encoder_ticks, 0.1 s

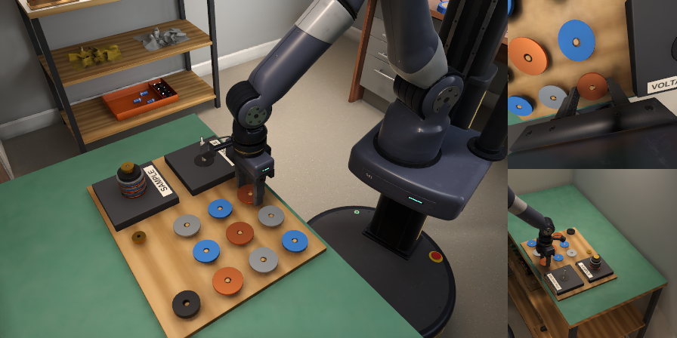R joints 27 38 96 0 46 -14, 433 -192 35, 0 1 -100, -24 -97 0, 54. Torso joints 452. Base. Camera 885 209 656, -56 -48 -68, -66 75 1
2360,2478,3143,2051,2574,1890,54,452,0,0,2048

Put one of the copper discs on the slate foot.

2360,2471,3141,2051,2583,1891,41,452,0,0,2048
